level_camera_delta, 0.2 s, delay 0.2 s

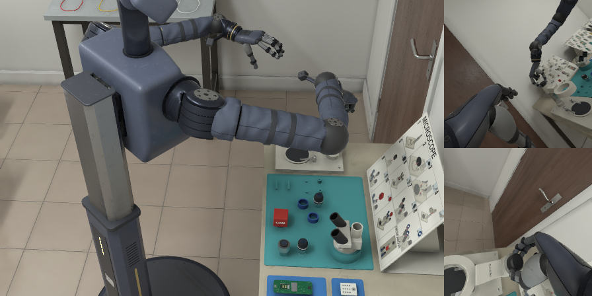R 342 1287 1593, 0 100 0, 69 0 73, 27, tips 14 26 124, 24 68 125, 6 68 125, -10 40 59, -21 40 53. L 123 1224 1834, 57 76 -31, -64 65 42, 96, tips 15 12 123, 21 -106 124, 4 -106 125, -13 -107 122, -28 -104 102. Base. Camera 2255, -2 66 75, 100 3 0

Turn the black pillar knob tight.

R500499501500595501487t503509498i499494499m500495498r500501498l500502498 L500500500 B500500500
